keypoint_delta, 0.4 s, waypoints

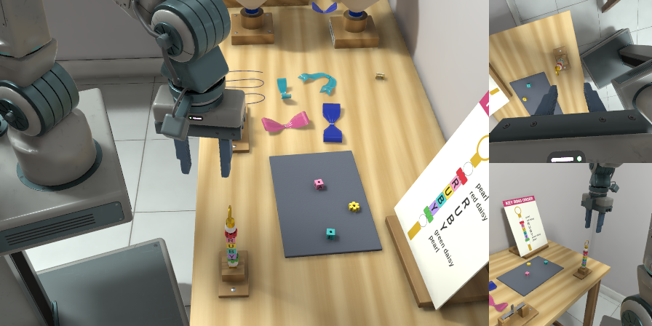R -66 553 555, 0 100 0, -99 0 14, 45. Camera 798, -2 70 71, 100 2 0

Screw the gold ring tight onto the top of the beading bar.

done
